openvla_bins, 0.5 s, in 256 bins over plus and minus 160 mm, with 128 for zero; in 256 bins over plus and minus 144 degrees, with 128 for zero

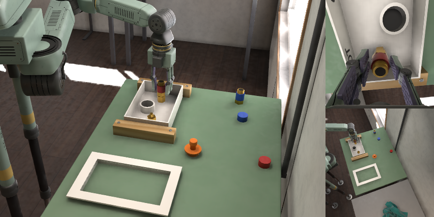R -4 -77 1459, -1 83 56, -94 -20 29, 40. Base. Camera 827, 1 -83 -57

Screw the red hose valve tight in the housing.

128 128 128 128 140 136 1 128 128 128
